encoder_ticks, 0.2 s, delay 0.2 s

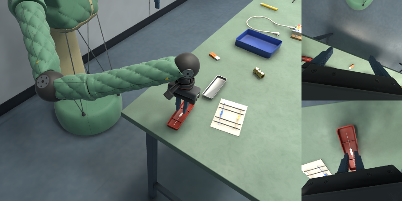R joints 60 39 -48 80 63 -105 -58, 914 -361 42, 0 0 -100, -100 6 0, 18. L joints 98 33 -82 116 101 -98 84, 641 20 268, 0 0 -100, 0 100 0, 110. Torso joints 589. Camera 1122 -989 751, -34 61 -71, 88 47 -1
2732,2495,1498,2959,2761,853,1387,18,3157,2425,1115,3364,3192,932,3001,110,589

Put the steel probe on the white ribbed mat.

2719,2493,1495,2954,2753,869,1384,18,3157,2425,1115,3364,3192,932,3001,110,589
